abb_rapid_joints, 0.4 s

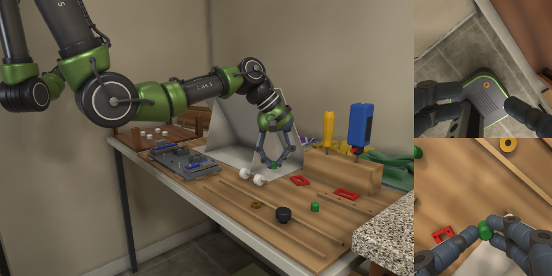R joints 3 11 89 -28 -70 -133, 580 -296 92, 0 -1 -100, -69 73 -1, 8, tips 0 -12 145, 12 12 147, -12 14 147. L joints 52 -8 121 43 -110 103, 326 422 159, 0 0 -100, 75 -66 0, 40, tips 0 29 129, 12 -28 131, -12 -28 131. Torso joints 739. Base. Camera 44 -775 366, 54 80 -28, 82 -57 -5
T_ROB_R: MoveAbsJ [2.9,10.5,88.5,-28.4,-69.9,-133.5], vmax, fine, tool0;
T_ROB_R: g_MoveTo 8.1;
T_ROB_R: Set_thumb [0.0,-12.5,145.2];
T_ROB_R: Set_index [11.5,12.0,146.7];
T_ROB_R: Set_middle [-11.5,13.6,146.9];
T_ROB_L: MoveAbsJ [52.2,-8.2,121.1,42.8,-109.6,102.8], vmax, fine, tool0;
T_ROB_L: g_MoveTo 39.9;
T_ROB_L: Set_thumb [0.0,29.2,129.1];
T_ROB_L: Set_index [11.5,-28.0,130.8];
T_ROB_L: Set_middle [-11.5,-27.7,130.8];
Set_torso [739.3];
Set_base [0.0,0.0,0.0];

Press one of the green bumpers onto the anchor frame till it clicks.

T_ROB_R: MoveAbsJ [-12.2,6.3,93.7,-26.2,-69.2,-137.3], vmax, fine, tool0;
T_ROB_R: g_MoveTo 0.0;
T_ROB_R: Set_thumb [0.0,-6.2,143.1];
T_ROB_R: Set_index [11.5,6.4,144.8];
T_ROB_R: Set_middle [-11.5,6.7,144.6];
T_ROB_L: g_MoveTo 39.5;
T_ROB_L: Set_thumb [0.0,29.2,129.0];
T_ROB_L: Set_index [11.5,-27.6,130.7];
T_ROB_L: Set_middle [-11.5,-27.3,130.8];
